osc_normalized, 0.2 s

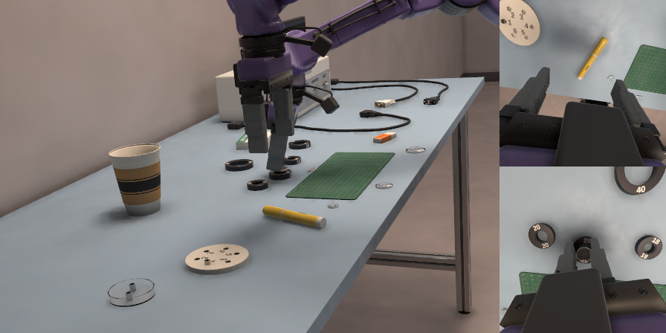R 646 4 31, 23 6 -97, 26 -97 0, 24. L 538 253 145, 0 0 -100, 0 -100 0, 94. Camera 122 1191 380, 42 -87 -26, -91 -41 -10

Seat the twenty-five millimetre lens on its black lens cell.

[0.019, -0.011, -0.020, 0.000, 0.000, 0.000, 0.99, 0.000, 0.000, 0.000, 0.000, 0.000, 0.000, -1.00]
